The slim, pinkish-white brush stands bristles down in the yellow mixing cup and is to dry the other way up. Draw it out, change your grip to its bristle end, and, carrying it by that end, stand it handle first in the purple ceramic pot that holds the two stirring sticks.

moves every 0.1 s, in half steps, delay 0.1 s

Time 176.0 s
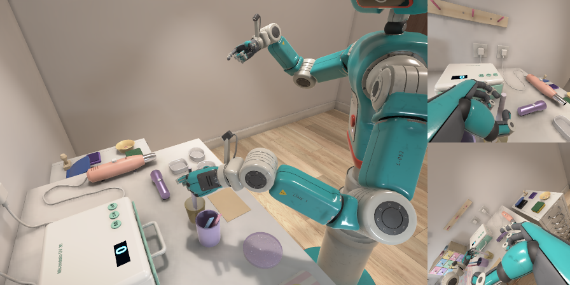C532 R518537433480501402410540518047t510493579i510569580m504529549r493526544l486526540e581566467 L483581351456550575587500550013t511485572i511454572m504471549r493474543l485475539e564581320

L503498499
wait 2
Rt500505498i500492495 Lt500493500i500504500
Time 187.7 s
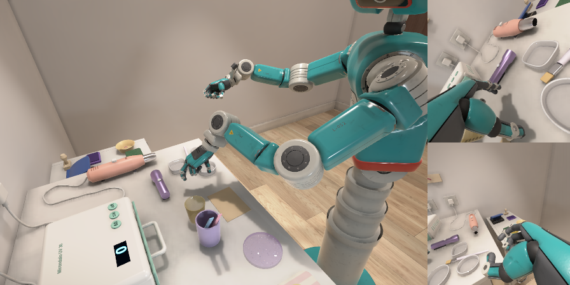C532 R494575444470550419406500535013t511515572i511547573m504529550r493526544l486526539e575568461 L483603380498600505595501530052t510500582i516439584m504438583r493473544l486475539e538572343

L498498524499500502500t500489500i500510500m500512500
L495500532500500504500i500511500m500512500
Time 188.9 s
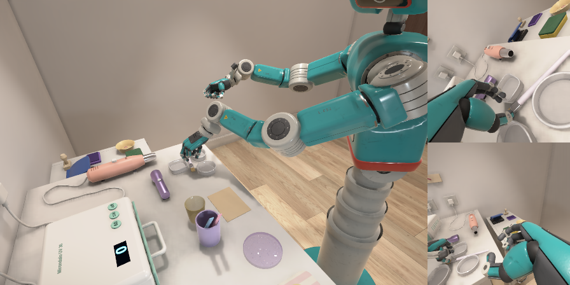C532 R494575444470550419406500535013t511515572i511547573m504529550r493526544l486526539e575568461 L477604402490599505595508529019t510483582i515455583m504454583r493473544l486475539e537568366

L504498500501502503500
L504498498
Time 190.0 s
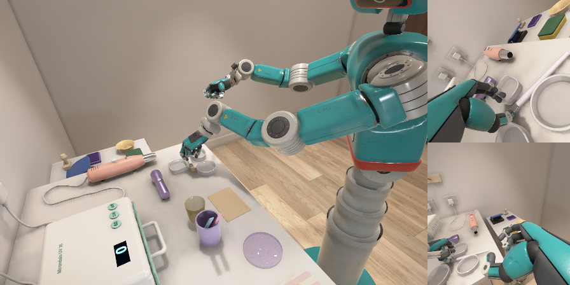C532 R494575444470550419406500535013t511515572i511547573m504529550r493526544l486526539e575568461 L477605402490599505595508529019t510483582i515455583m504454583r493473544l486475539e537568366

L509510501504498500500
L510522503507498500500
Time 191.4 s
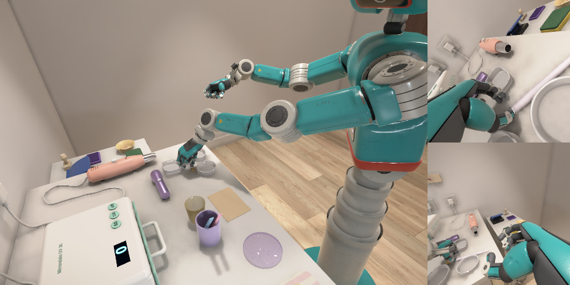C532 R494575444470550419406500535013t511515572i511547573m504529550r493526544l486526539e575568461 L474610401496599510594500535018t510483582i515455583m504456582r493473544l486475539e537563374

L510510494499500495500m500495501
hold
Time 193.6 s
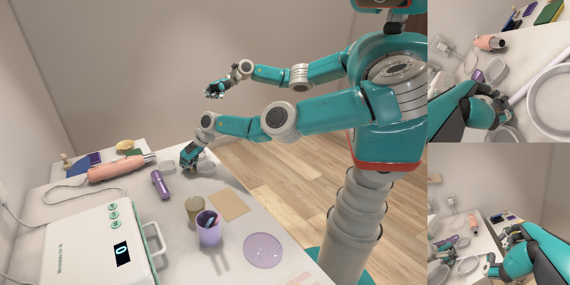C532 R494575444470550419406500535013t511515572i511547573m504529550r493526544l486526539e575568461 L475612400500600509595497530009t510480582i516461583m504460582r493473543l486475539e537565372

Li499503499m500504499r500500498
Lt500493498i499505498m500504499r500500498
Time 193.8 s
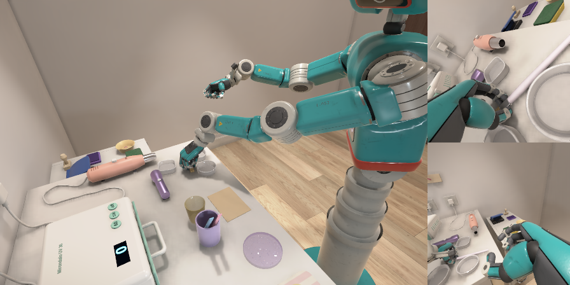C532 R494575444470550419406500535013t511515572i511547573m504529550r493526544l486526539e575568461 L475612400500600509595497530009t511479582i516460583m504460582r493473542l486475538e537564372

Ll500500499
L506492497
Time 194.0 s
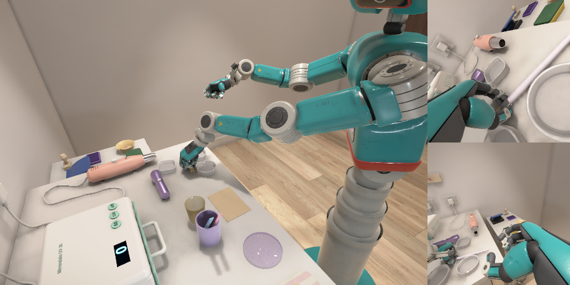C532 R494575444470550419406500535013t511515572i511547573m504529550r493526544l486526539e575568461 L475612400500600509595497530009t511479582i516461583m504460582r493474541l486475537e537564372

L507486495
L507474492i499504499r500500498l500499499e490496485
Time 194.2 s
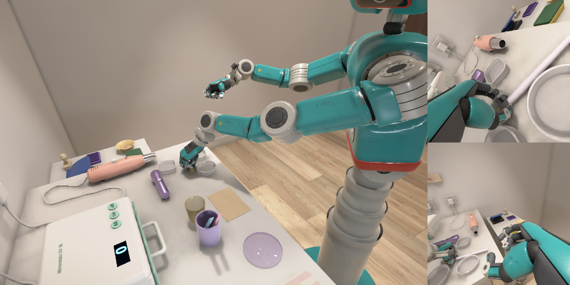C532 R494575444470550419406500535013t511515572i511547573m504529550r493526544l486526539e575568461 L475611400500600509595497530009t510479582i516461582m504460583r493474541l486474537e537565371

L509464492e486494476
L512454486
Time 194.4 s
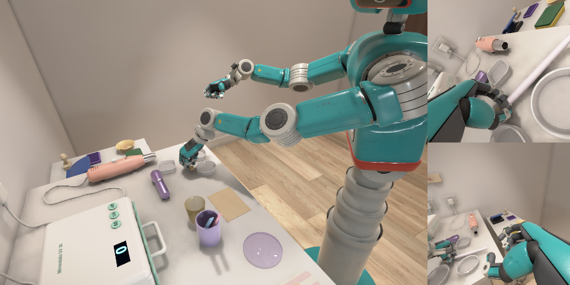C532 R494575444470550419406500535013t511515572i511547573m504529550r493526544l486526539e575568461 L475609400500600509595497530009t510479582i516461583m504460583r494474540l486474536e536565370

L519448479
L520456477
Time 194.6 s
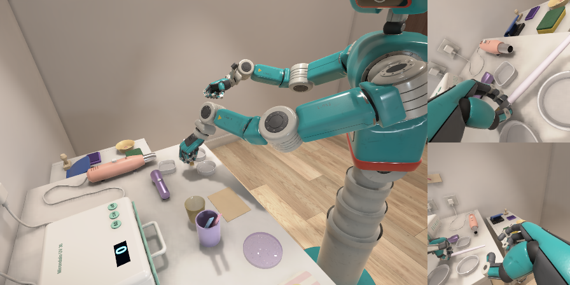C532 R494575444470550419406500535013t511515572i511547573m504529550r493526544l486526539e575568461 L477602398500600509595497530009t510479582i516461583m504460583r494474539l486474536e534565362

L517468482
L510484490
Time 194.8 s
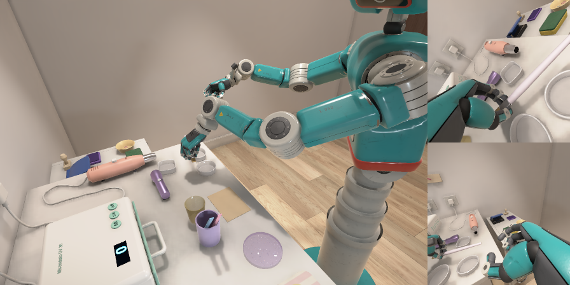C532 R494575444470550419406500535013t511515572i511547573m504529550r493526544l486526539e575568461 L479599396500600509595497530009t510479582i516461583m504460583r494474539l486474536e534566359

hold
L504498498
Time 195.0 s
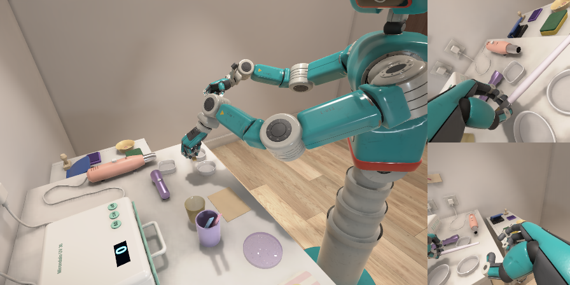C532 R494575444470550419406500535013t511515572i511547573m504529550r493526544l486526539e575568461 L479598396500600509595497530009t510479582i516461583m504460583r494474539l486474536e534566358

hold
L504496498498500499500
L505492496495502501500
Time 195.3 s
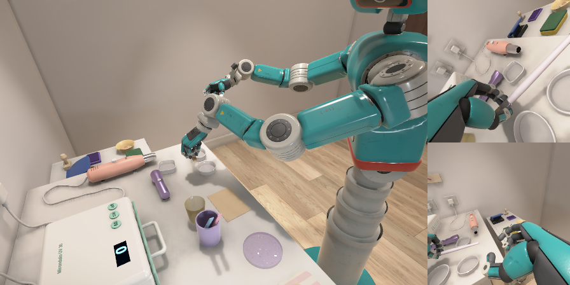C532 R494575444470550419406500535013t511515572i511547573m504529550r493526544l486526539e575568461 L479598396500600508595497530009t510479582i516461583m504460583r494474539l486474536e534566358

L505486491490504501500
L506474485482508503500
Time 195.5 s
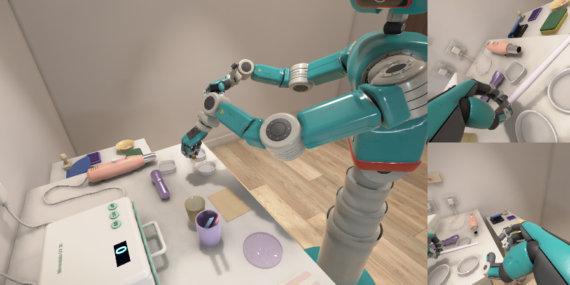C532 R494575444470550419406500535013t511515572i511547573m504529550r493526544l486526539e575568461 L479597395500600505596499529009t510479582i516461583m504460583r494474539l486474536e534565358

L508464479473514503500
L510460471467516504500
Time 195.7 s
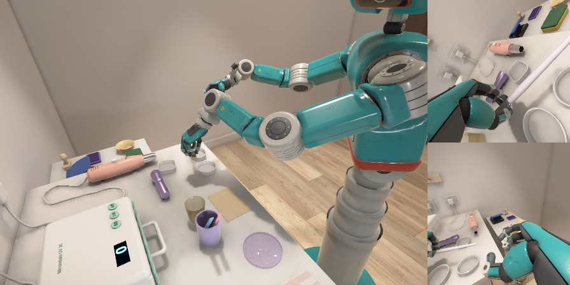C532 R494575444470550419406500535013t511515572i511547573m504529550r493526544l486526539e575568461 L480593393498600495597503524009t510479582i516461583m504460583r494474539l486474536e533564357

L512460468467516504500
L511458465467514504500
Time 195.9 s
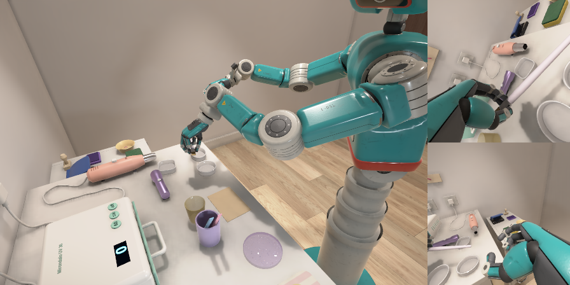C532 R494575444470550419406500535013t511515572i511547573m504529550r493526544l486526539e575568461 L480590390497599486598506519009t510479582i516461583m504460583r494474539l486474536e533563356

L510458462467514504500
L511458460467516504500
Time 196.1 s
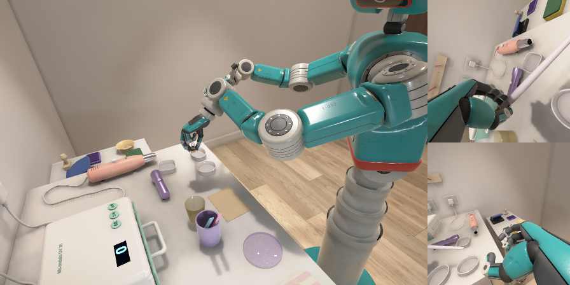C532 R494575444470550419406500535013t511515572i511547573m504529550r493526544l486526539e575568461 L481585385493596471599510511009t510479582i516461583m504460583r494474539l486474536e531560352

L513458461467516504500
L512458463465516505500
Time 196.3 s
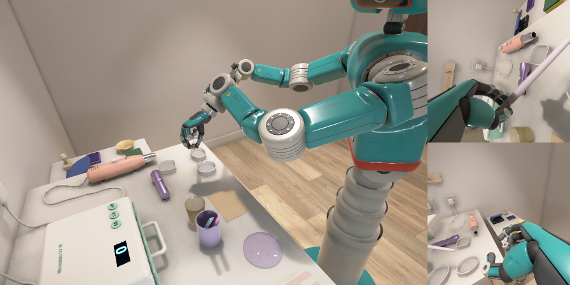C532 R494575444470550419406500535013t511515572i511547573m504529550r493526544l486526539e575568461 L482580381489591460599513503009t510479582i516461583m504460583r494474539l486474536e531559349

L510460462465516505500
L510460462467514504500
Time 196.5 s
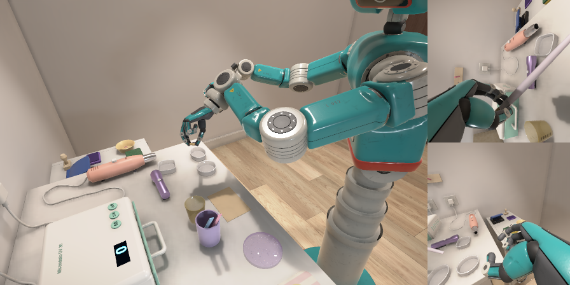C532 R494575444470550419406500535013t511515572i511547573m504529550r493526544l486526539e575568461 L483576377485585449599515495009t510479582i516461583m504460583r494474539l486474536e531557346

L511460460467514504500
L513460461467516504500
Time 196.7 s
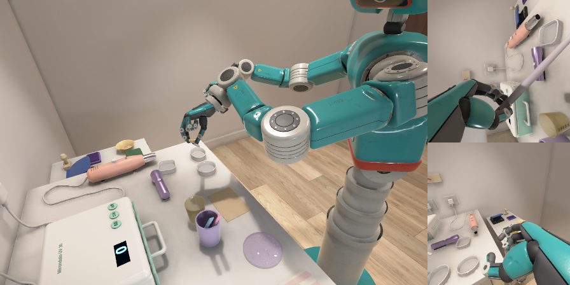C532 R494575444470550419406500535013t511515572i511547573m504529550r493526544l486526539e575568461 L484571372481578440598515488009t510479582i516461583m504460583r494474539l486474536e531555343

L513464461467516504500
L510466462466514503500
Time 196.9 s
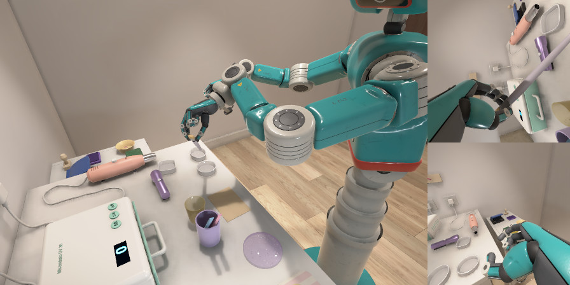C532 R494575444470550419406500535013t511515572i511547573m504529550r493526544l486526539e575568461 L485568369477572434597515482009t510479582i516461583m504460583r494474539l486474536e531554341

L510470462465514505500
L512474463466516506500
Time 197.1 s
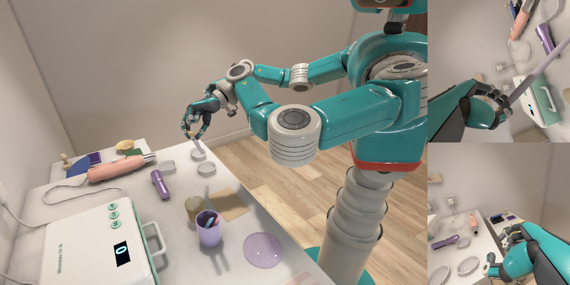C532 R494575444470550419406500535013t511515572i511547573m504529550r493526544l486526539e575568461 L486564364471560425595514473009t510479582i516461583m504460583r494474539l486474536e532551335

L513476461467516504500e511484465
L511480460467516504500e514484464
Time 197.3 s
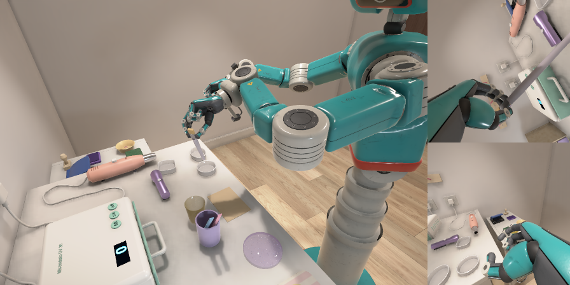C532 R494575444470550419406500535013t511515572i511547573m504529550r493526544l486526539e575568461 L486561359465550421593512466009t510479582i516461583m504460583r494474539l486474536e533550331

L511484460467514504500e516486465
L511488460467514504500
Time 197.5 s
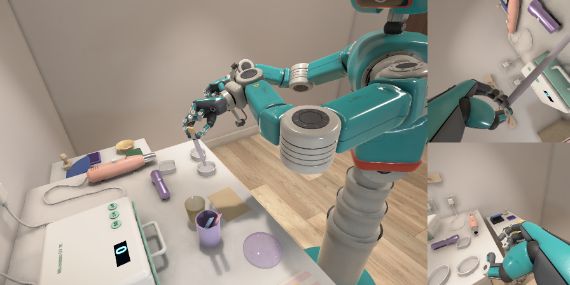C532 R494575444470550419406500535013t511515572i511547573m504529550r493526544l486526539e575568461 L487559355460539417591508460009t510479582i516461583m504460583r494474539l486474536e535548327

L513490461467516504500
L512494463466516503500
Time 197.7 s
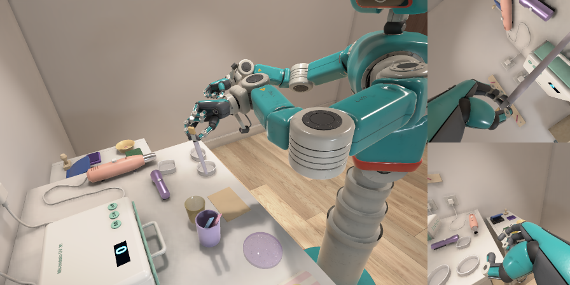C532 R494575444470550419406500535013t511515572i511547573m504529550r493526544l486526539e575568461 L488558351454528416588504453009t510479582i516461583m504460583r494474539l486474536e538547322

L510498467466516503500
L509500473467514504500
